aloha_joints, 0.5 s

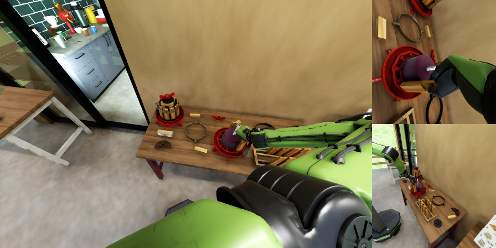R joints -53 88 114 -45 68, 330 -497 223, -7 -47 -88, 99 3 -10, 6, tips 16 36 124, 24 57 125, 7 57 125, -10 43 56. Torso joints 896. Base. Head -23 53. Camera 119 -30 864, 56 -24 -80, -39 -92 0
[-0.931, 1.527, 1.989, -0.787, 1.183, 0.06, 0.016, 0.036, 0.124, 0.024, 0.057, 0.125, 0.007, 0.057, 0.125, -0.010, 0.043, 0.056, 0.896, 0.000, 0.000, 0.000, -0.400, 0.919]

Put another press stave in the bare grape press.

[-0.906, 1.484, 1.937, -0.694, 1.147, 0.00, 0.017, 0.048, 0.120, 0.023, 0.051, 0.123, 0.006, 0.051, 0.122, -0.010, 0.043, 0.056, 0.896, 0.000, 0.000, 0.000, -0.399, 0.920]
